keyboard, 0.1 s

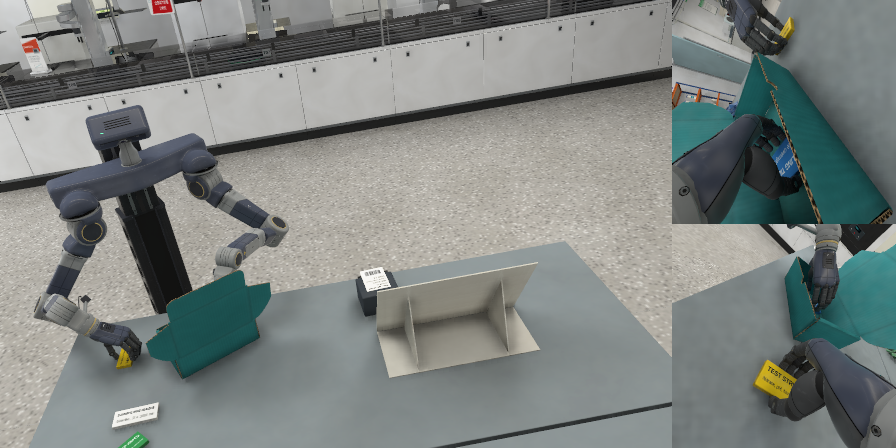R -809 1116 1293, 0 100 0, 99 0 14, 43, tips 15 17 124, 21 76 126, 4 75 125, -12 75 122, -27 76 109. L -511 1112 1335, 26 90 -35, 80 0 59, 59, tips 16 -12 124, 21 -88 125, 4 -84 125, -13 -81 122, -27 -83 109. Base. Camera 1932, -7 50 86, 99 14 0

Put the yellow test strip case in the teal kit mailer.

R> x17 thumb 1 8 -2 index 0 -4 -1 middle 0 -3 0 L> r8 z17
